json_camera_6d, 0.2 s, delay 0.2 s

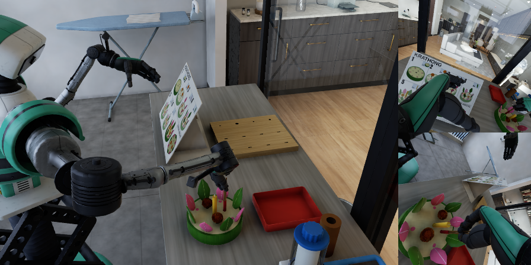R 75 164 1070, 36 72 60, -44 -43 79, 0, tips 15 37 125, 23 49 125, 6 56 126, -10 42 57, -21 41 52. L -208 -197 1321, 51 80 -32, -81 32 -49, 96, tips 15 12 123, 21 -106 124, 4 -106 125, -13 -107 122, -28 -104 102. Base. Camera 867, -3 -84 -54
{"right": {"position": [0.075, 0.164, 1.070], "rotation": [-0.822, 0.545, -0.163, -0.443, -0.433, 0.785], "gripper": 0.000, "thumb": [0.015, 0.037, 0.125], "index": [0.023, 0.049, 0.125], "middle": [0.006, 0.056, 0.126], "ring": [-0.010, 0.042, 0.057], "little": [-0.021, 0.041, 0.052]}, "left": {"position": [-0.208, -0.197, 1.321], "rotation": [0.293, -0.508, -0.810, -0.810, 0.318, -0.492], "gripper": 0.096, "thumb": [0.015, 0.012, 0.123], "index": [0.021, -0.106, 0.124], "middle": [0.004, -0.106, 0.125], "ring": [-0.013, -0.107, 0.122], "little": [-0.028, -0.104, 0.102]}, "base": [0.000, 0.000, 0.000]}

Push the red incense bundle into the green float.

{"right": {"position": [0.075, 0.173, 1.076], "rotation": [-0.822, 0.546, -0.163, -0.443, -0.433, 0.785], "gripper": 0.000, "thumb": [0.015, 0.045, 0.122], "index": [0.023, 0.048, 0.124], "middle": [0.006, 0.049, 0.123], "ring": [-0.010, 0.042, 0.058], "little": [-0.021, 0.041, 0.052]}, "left": {"position": [-0.208, -0.197, 1.320], "rotation": [0.292, -0.508, -0.810, -0.810, 0.319, -0.492], "gripper": 0.096, "thumb": [0.015, 0.012, 0.123], "index": [0.021, -0.106, 0.124], "middle": [0.004, -0.106, 0.125], "ring": [-0.013, -0.107, 0.122], "little": [-0.028, -0.104, 0.102]}, "base": [0.000, 0.000, -0.001]}
